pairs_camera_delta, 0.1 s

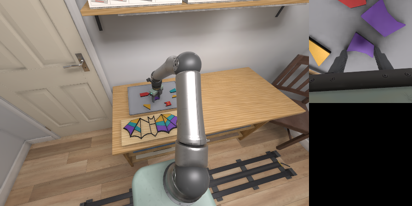R 14 -35 944, 0 64 77, 65 -58 49, 59. Base. Head -14 50. Camera 726, 0 -64 -77

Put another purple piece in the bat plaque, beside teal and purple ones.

position x=+0 y=-3 z=-3 grip=-10 | base forward=+0 left=+0 turn_left=+0.0
